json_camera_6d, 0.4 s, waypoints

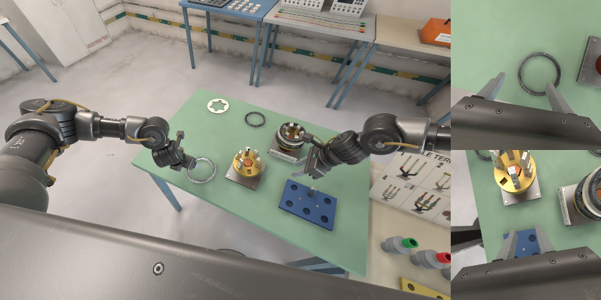R 267 71 678, -37 37 85, 43 -74 52, 38. L -162 51 772, 9 19 98, 93 34 -15, 84. Base. Camera 757, 0 -57 -82
{"right": {"position": [0.267, 0.071, 0.678], "rotation": [-0.822, -0.558, -0.114, 0.431, -0.741, 0.515], "gripper": 0.038}, "left": {"position": [-0.162, 0.051, 0.772], "rotation": [0.361, -0.921, 0.146, 0.928, 0.340, -0.150], "gripper": 0.084}, "base": [0.000, 0.000, 0.000]}

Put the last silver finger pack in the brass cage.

{"right": {"position": [0.344, 0.119, 0.687], "rotation": [-0.823, -0.558, -0.102, 0.434, -0.735, 0.522], "gripper": 0.038}, "left": {"position": [-0.163, 0.051, 0.772], "rotation": [0.365, -0.921, 0.136, 0.925, 0.342, -0.163], "gripper": 0.084}, "base": [0.000, 0.000, 0.000]}
